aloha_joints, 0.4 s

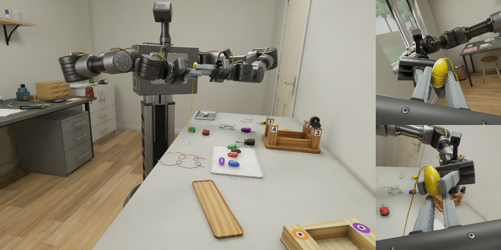R joints 84 37 -77 93 -25 45 45, 542 -26 348, -22 97 -13, 82 25 51, 15. L joints 97 33 -112 99 24 33 -117, 526 -19 369, -15 -99 6, -84 9 -54, 23. Torso joints 685. Base. Camera 1383 -421 406, -88 38 -28, 39 92 3
[1.697, 0.578, -1.947, 1.729, 0.425, 0.573, -2.034, 0.21, 1.460, 0.639, -1.346, 1.622, -0.432, 0.782, 0.778, 0.14, 0.685, 0.000, 0.000, 0.000]

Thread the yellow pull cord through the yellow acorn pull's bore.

[1.696, 0.577, -1.948, 1.729, 0.426, 0.573, -2.036, 0.00, 1.454, 0.636, -1.341, 1.626, -0.436, 0.775, 0.774, 0.14, 0.686, 0.000, 0.000, 0.000]
